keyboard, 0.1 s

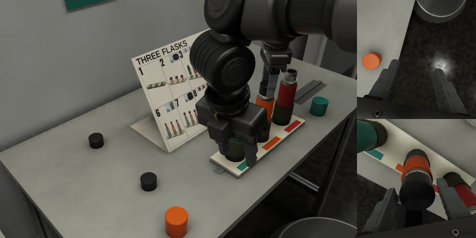R 256 488 842, 0 100 0, 0 0 100, 56. L 109 415 472, 23 96 14, 75 -8 -66, 48. Base. Camera 687, 0 58 81, 100 0 0

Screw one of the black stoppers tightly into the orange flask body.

R> w1
